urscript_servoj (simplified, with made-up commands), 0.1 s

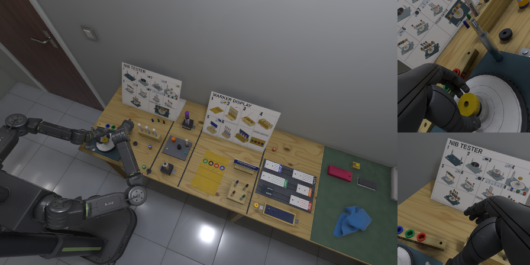R joints 46 45 -38 107 -124 69 -127, 571 -157 220, 0 47 -88, 100 -1 0, 81, tips 13 -10 103, 18 89 104, 3 90 105, -11 90 102, -24 88 86. L joints 75 24 -103 100 35 -60 77, 514 -7 62, -1 0 -100, -94 33 1, 39, tips 12 -13 105, 20 -65 105, 5 -65 105, -8 -34 55, -18 -33 50. Torso joints 749. Base. Camera 165 -775 1382, 41 16 -90, 36 -93 0
right: servoj([0.8109, 0.7872, -0.6676, 1.8647, -2.1588, 1.2029, -2.2171])
right: rq_move(0)
right: set_thumb([0.013, -0.010, 0.103])
right: set_index([0.018, 0.089, 0.104])
right: set_middle([0.003, 0.090, 0.105])
right: set_ring([-0.011, 0.090, 0.102])
right: set_little([-0.024, 0.088, 0.086])
left: servoj([1.3165, 0.4107, -1.8051, 1.7476, 0.6188, -1.0504, 1.3368])
left: rq_move(133)
left: set_thumb([0.012, -0.013, 0.105])
left: set_index([0.020, -0.065, 0.105])
left: set_middle([0.005, -0.065, 0.105])
left: set_ring([-0.008, -0.034, 0.055])
left: set_little([-0.018, -0.033, 0.050])
set_torso([0.749])
set_base([0.000, 0.000, 0.0000])

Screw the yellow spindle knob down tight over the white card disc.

left: servoj([1.3168, 0.4101, -1.8052, 1.7472, 0.6188, -1.0511, 1.3382])
left: rq_move(165)
left: set_thumb([0.012, -0.019, 0.105])
left: set_index([0.020, -0.060, 0.105])
left: set_middle([0.005, -0.060, 0.105])
set_base([0.000, 0.000, 0.0002])
